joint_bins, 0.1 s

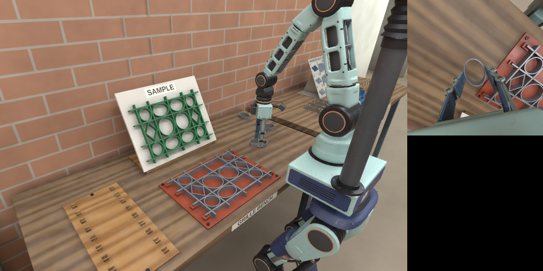R joints 2 13 -1 137 0 30 -51, 352 -19 85, 0 -1 -100, -74 67 -1, 57. Torso joints 382. Base. Camera -234 846 650, 66 -59 -48, -67 -75 0

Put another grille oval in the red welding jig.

118 125 136 132 125 127 128 90 128 128 128 128
